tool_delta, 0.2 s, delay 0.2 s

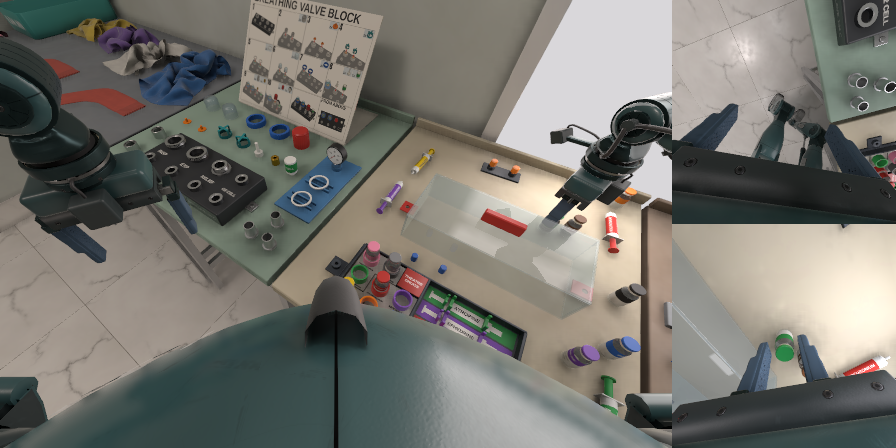R 440 417 348, 1 100 0, 78 -1 62, 35. L -269 314 221, -1 100 -1, 91 1 41, 110. Base. Head 0 52. Camera 1312, 0 79 62, 100 0 0

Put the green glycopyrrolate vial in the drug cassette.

R499499508 L500500500 B500500500 E500499
